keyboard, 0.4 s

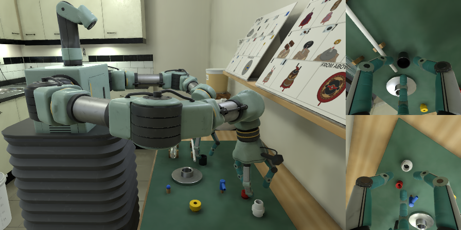R 227 380 578, 17 99 0, -98 17 3, 50, tips 0 -33 147, 29 17 147, -28 16 147. L 116 408 862, 0 100 0, 100 0 -3, 50, tips 0 33 146, 29 -16 146, -28 -16 147. Base. Camera 1324, 0 27 96, 100 2 0

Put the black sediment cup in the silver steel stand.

L> d1 f11 w1 x1
